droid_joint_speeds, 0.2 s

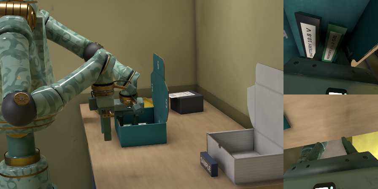R joints -2 48 -9 134 102 -139 92, 282 -312 965, 0 0 -100, 1 -100 0, 70. L joints 60 3 -90 76 92 -115 22, 397 18 872, 0 25 -97, -100 3 1, 41. Torso joints 433. Base. Camera 160 -1687 1377, 17 96 -21, 98 -18 -5

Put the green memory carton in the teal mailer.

[0.00, 0.00, 0.00, 0.00, 0.00, 0.00, -0.01, 0.37, -0.03, 0.00, -0.01, -0.02, -0.08, 0.06, -0.05, 0.58, 0.000, 0.000, 0.000, 0.00]
